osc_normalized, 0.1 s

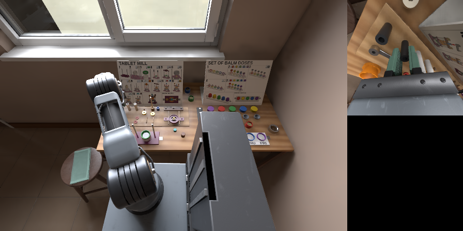R 305 -523 790, 0 0 -100, -55 -84 0, 17. Base. Head -89 54. Camera -58 93 1547, 1 -58 -81, -100 -2 0

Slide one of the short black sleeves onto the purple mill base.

[-0.027, 0.035, 0.089, 0.001, 0.001, 0.028, 0.71, 0.000, 0.000, 0.000, 0.000, 0.000]
